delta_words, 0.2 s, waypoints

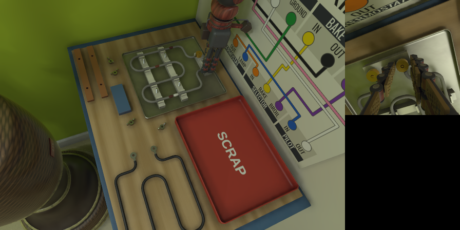R 161 588 497, 1 100 0, 7 0 -100, 30. Camera 651, 6 89 44, 100 -7 0

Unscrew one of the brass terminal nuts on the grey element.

R right 1 up 1 tipaway 0 open 7
